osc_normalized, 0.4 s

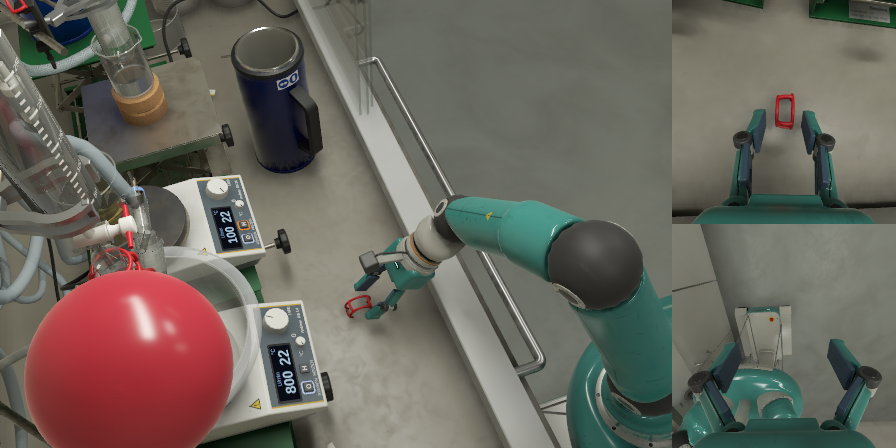R 524 -197 170, 0 0 -100, 0 -100 0, 96. L 348 512 40, 7 59 -81, 100 0 9, 42. Camera -143 666 1026, 55 -12 -83, -31 -95 -6

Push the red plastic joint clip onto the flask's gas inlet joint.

[0.000, 0.000, 0.000, 0.000, 0.000, 0.000, -1.00, 0.003, 0.001, -0.002, 0.000, 0.000, 0.000, 0.28]
